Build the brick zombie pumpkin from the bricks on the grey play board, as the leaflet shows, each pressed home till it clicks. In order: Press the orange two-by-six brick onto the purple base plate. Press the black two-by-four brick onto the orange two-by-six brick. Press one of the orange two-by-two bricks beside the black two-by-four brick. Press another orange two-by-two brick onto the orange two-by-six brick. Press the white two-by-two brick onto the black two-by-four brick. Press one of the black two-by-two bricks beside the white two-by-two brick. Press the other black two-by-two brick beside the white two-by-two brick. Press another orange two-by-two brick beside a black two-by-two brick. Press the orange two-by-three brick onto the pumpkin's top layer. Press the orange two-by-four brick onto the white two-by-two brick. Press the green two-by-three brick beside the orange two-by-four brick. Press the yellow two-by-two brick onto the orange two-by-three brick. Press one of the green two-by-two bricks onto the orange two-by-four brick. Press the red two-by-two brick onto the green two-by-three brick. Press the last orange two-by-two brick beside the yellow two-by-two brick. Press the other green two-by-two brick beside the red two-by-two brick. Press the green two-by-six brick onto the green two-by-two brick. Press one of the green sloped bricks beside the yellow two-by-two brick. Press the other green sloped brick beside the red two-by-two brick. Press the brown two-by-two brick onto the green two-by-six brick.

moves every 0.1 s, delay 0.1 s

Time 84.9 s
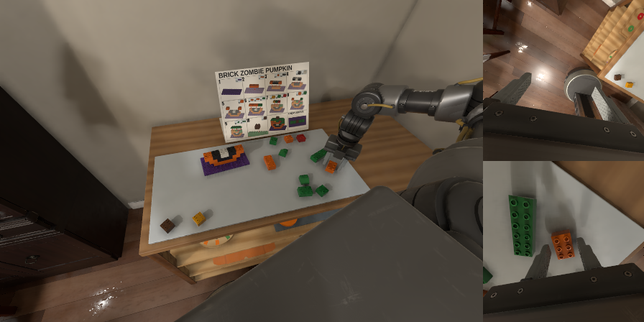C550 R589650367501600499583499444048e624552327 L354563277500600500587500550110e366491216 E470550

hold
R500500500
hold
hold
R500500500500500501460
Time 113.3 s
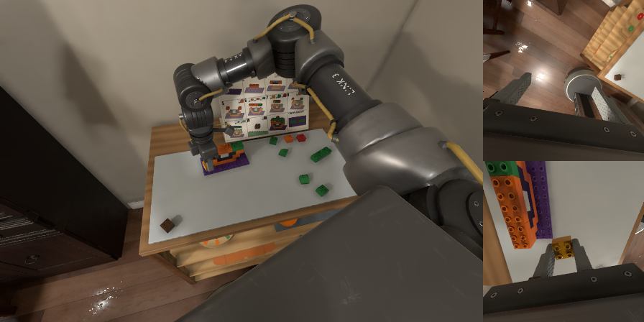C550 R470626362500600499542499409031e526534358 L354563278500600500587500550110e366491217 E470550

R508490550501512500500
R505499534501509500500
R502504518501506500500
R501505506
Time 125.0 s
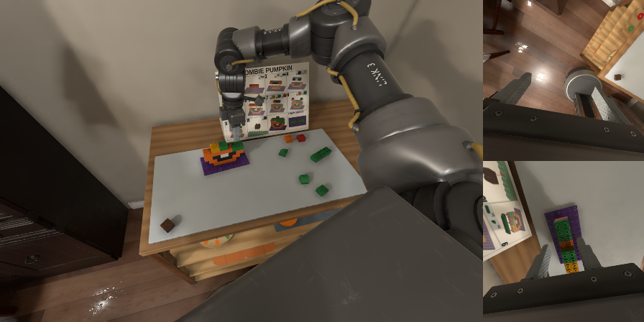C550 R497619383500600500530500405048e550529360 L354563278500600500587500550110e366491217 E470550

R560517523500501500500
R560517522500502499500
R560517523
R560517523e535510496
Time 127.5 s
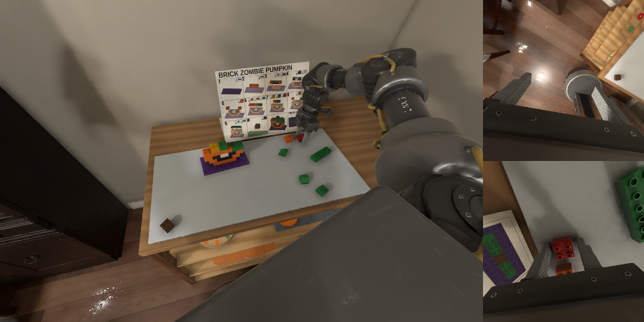C550 R567650410500600500525500403048e583553357 L354563278500600500587500550110e366491217 E470550

hold
R500500500500500500460
R500500500500500500460
R500500500500500500460
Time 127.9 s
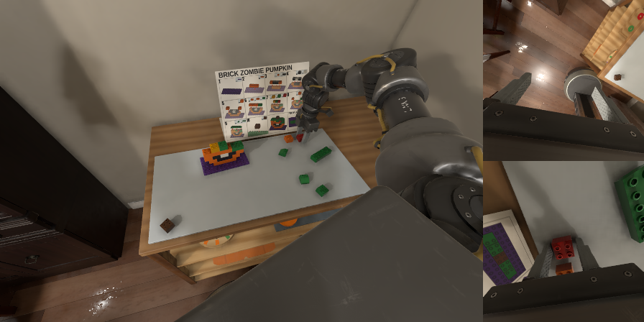C550 R567650410500600500525500403031e583553357 L354563278500600500587500550110e366491217 E470550

R500500500500500500469
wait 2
R500495500
R500488499
R493476497
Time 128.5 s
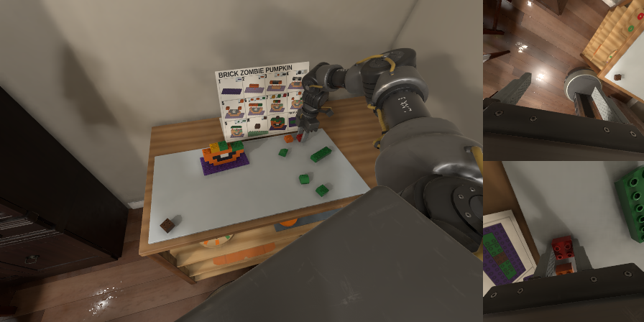C550 R567649410500600500525500403031e584552356 L354563278500600500587500550110e366491217 E470550

R481465492
R464461487
R451467481500499499500
R442476477
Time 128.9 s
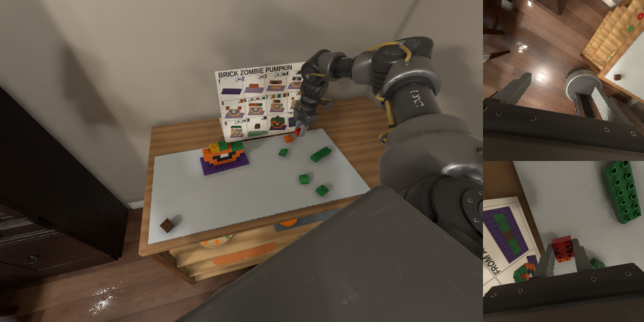C550 R558637406500600501525501403031e584544356 L354563278500600500587500550110e366491217 E470550

R439482476499498500500
R438485476
R436485475499498501500e467482507
R437486475e461481507
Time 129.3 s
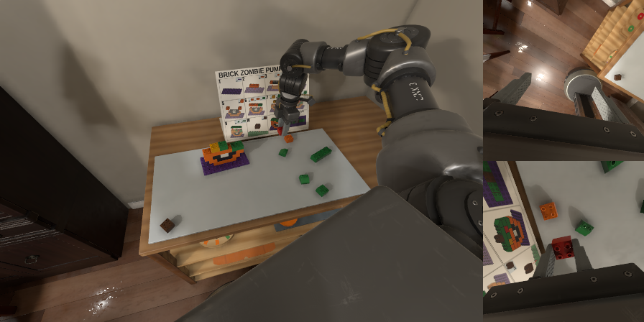C550 R531629396500600500527500404031e575540359 L354563277500600500587500550110e366491216 E470550

R437485475500498500500e458483506
R437486475e457490505
R437486475500498500500e452485502
R439487476e451486500
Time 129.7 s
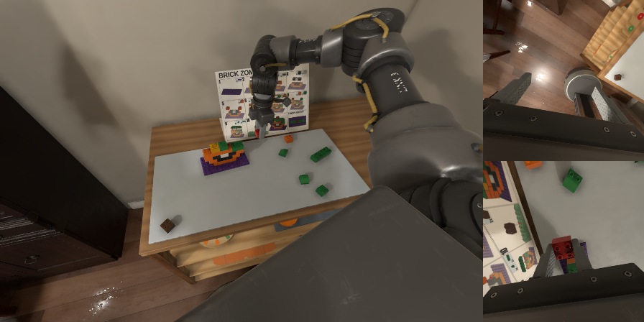C550 R510624388500600500529500404031e558534361 L354563278500600500587500550110e366491217 E470550

R444490478e454489498
R456496483499499500500e463496498
R473504489
R488507495500499501500
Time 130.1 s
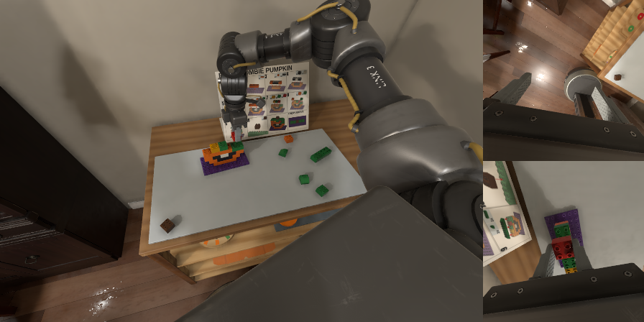C550 R490621380501600500531500405031e543532360 L354563278500600500587500550110e366491217 E470550

hold
R500501500
hold
hold
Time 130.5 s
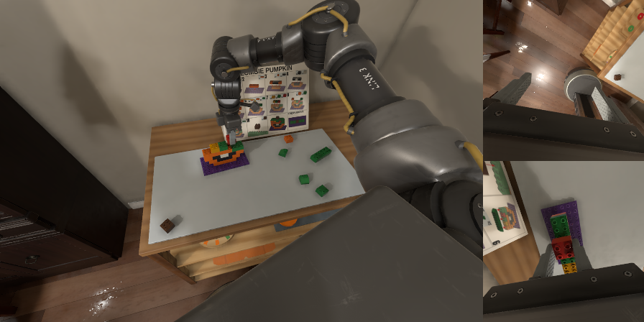C550 R488623379500600500531500405031e542532360 L354563278500600500587500550110e366491216 E470550

R500505500
R500510501
R500514500
R498512499
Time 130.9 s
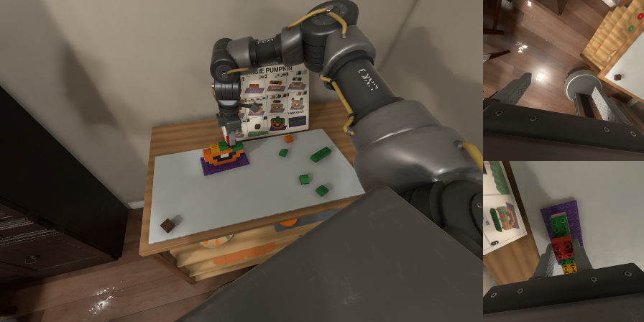C550 R487626379500600500531500405031e541534360 L354563278500600500587500550110e366491217 E470550

R498510499
R499507500
R500509500
R500510500
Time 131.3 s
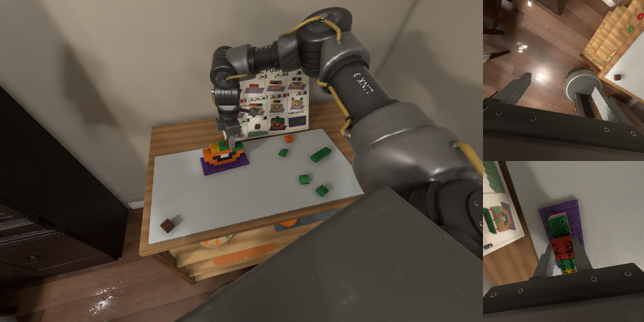C550 R487629379500600500531500405031e541537361 L354563278500600500587500550110e366491217 E470550

R500509500
hold
R500504500
R500501500
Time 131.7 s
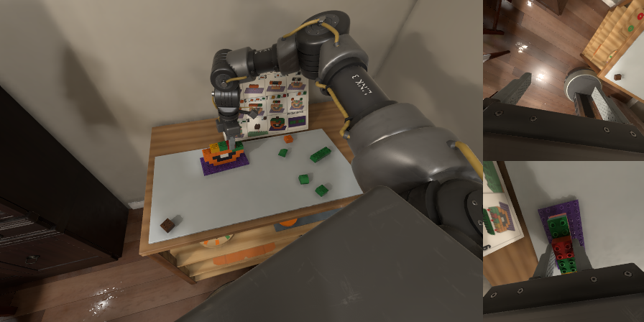C550 R487630380500600500531501405031e541537361 L354563278500600500587500550110e366491217 E470550

hold
hold
hold
R500501500499500500517
